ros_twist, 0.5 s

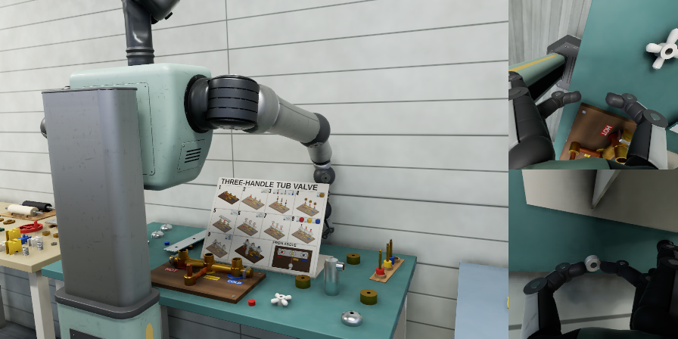R 661 -212 39, -3 17 -99, -25 95 17, 18, tips 0 -19 129, 23 94 136, 0 17 131, -23 93 137. L 184 265 62, -9 -3 -100, 96 27 -10, 34, tips 0 27 129, 23 -101 131, 0 -24 131, -23 -101 130. Base. Camera -732 -697 545, 88 45 -17, 45 -89 -4

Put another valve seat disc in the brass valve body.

right_twist: {linear: {x: -0.006, y: -0.051, z: 0.023}, angular: {x: 0.01, y: 0.00, z: -0.06}}
right_gripper: {position: 0.003}
right_thumb: {thumb_x: 0.000, thumb_y: 0.014, thumb_z: -0.007}
right_index: {index_x: 0.000, index_y: -0.015, index_z: 0.009}
right_middle: {middle_x: 0.000, middle_y: -0.024, middle_z: -0.012}
right_ring: {ring_x: 0.000, ring_y: -0.015, ring_z: 0.009}
left_twist: {linear: {x: 0.000, y: 0.000, z: 0.000}, angular: {x: 0.00, y: 0.00, z: 0.00}}
left_gripper: {position: 0.034}
left_thumb: {thumb_x: 0.000, thumb_y: 0.000, thumb_z: 0.000}
left_index: {index_x: 0.000, index_y: 0.000, index_z: 0.000}
left_middle: {middle_x: 0.000, middle_y: 0.000, middle_z: 0.000}
left_ring: {ring_x: 0.000, ring_y: 0.000, ring_z: 0.000}
cmd_vel: {linear: {x: 0.000, y: 0.000}, angular: {z: 0.000}}
